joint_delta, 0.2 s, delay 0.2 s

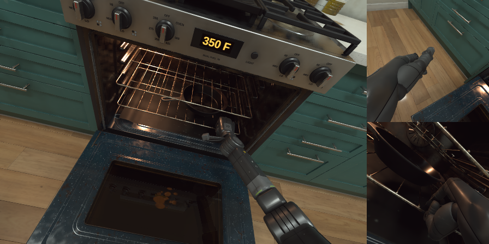R joints 48 38 -13 58 -25 -23 72, 706 -570 71, 44 -28 -85, 72 -45 52, 0, tips 21 44 80, 17 47 124, 6 44 74, -10 40 66, -22 38 60. L joints 33 27 1 142 22 -96 86, 529 228 285, 39 -57 -73, -69 -70 18, 0, tips 65 -96 80, 23 -81 105, 5 -84 111, -13 -79 106, -32 -68 91. Torso joints 20. Base. Head -28 22. Camera 319 -44 696, 54 -43 -73, -41 -89 22

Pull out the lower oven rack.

R486571418578706410423500t500500501i500500500m500500500r500500501l500500500 L500500501501500500500500t500500500i500500499m500500500r499501500l500500500 B500500500 E500500
